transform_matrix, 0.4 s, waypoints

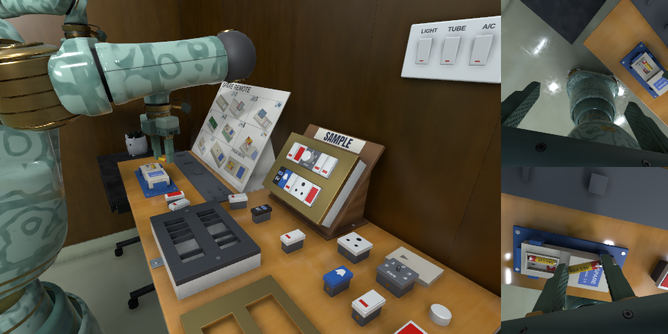R 423 -105 80, 0 0 -100, -8 -100 0, 44. L 400 153 278, 0 0 -100, 0 -100 0, 110. Base. Camera -83 -686 350, 80 46 -38, 50 -87 0
right matrix: 0.996 -0.085 -0.005 0.423 -0.085 -0.996 -0.002 -0.105 -0.005 0.002 -1.000 0.080; gripper: 0.044
left matrix: 1.000 -0.001 0.003 0.400 -0.001 -1.000 0.002 0.153 0.003 -0.002 -1.000 0.278; gripper: 0.110
base: 0.000 0.000 0.000

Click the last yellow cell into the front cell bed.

right matrix: 0.922 -0.386 0.001 0.422 -0.386 -0.922 0.010 -0.052 -0.003 -0.010 -1.000 0.069; gripper: 0.039
left matrix: 1.000 0.000 0.000 0.400 0.000 -1.000 0.000 0.153 0.000 0.000 -1.000 0.278
